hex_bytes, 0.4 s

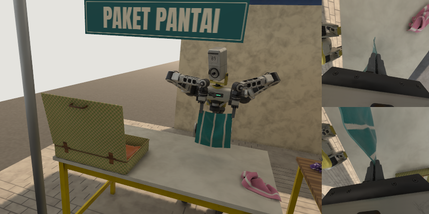R 324 476 1575, 0 100 0, -33 0 -95, 3. L 537 476 1501, 0 100 0, -33 0 -94, 3. Base. Camera 808, 2 28 96, 100 -6 0

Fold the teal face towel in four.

78E75F81B800800800FFF7B775D81B800800800F44800800800
